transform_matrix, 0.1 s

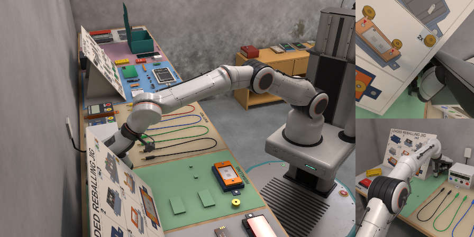R 881 -253 -2, 2 -2 -100, 86 -51 3, 6, tips 24 47 154, 25 86 156, 9 62 93, -14 58 82, -30 59 75. Base. Camera 1254 452 721, -59 -61 -53, -70 71 -4
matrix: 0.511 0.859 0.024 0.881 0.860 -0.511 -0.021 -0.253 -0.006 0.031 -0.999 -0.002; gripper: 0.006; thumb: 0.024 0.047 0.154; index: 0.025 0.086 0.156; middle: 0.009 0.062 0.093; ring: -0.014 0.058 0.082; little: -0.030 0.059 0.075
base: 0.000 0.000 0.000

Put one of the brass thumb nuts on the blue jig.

matrix: 0.511 0.859 0.024 0.881 0.860 -0.511 -0.021 -0.253 -0.006 0.031 -1.000 -0.002; gripper: 0.000; thumb: 0.025 0.053 0.152; index: 0.026 0.081 0.153; middle: 0.009 0.062 0.090; ring: -0.014 0.060 0.080; little: -0.030 0.059 0.072
